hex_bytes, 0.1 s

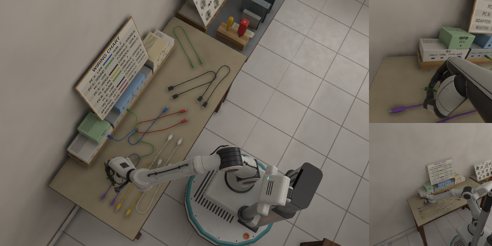R -274 1940 380, -40 89 -21, -48 -1 88, 0, tips 25 52 154, 26 77 156, 9 64 89, -14 61 80, -31 60 72. Base. Camera 1973, 5 94 33, 100 -6 0

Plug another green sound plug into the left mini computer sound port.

7F684376078F7EB8C6FFF7FD80C7F58067E77F4800800800800800800800800800800800800
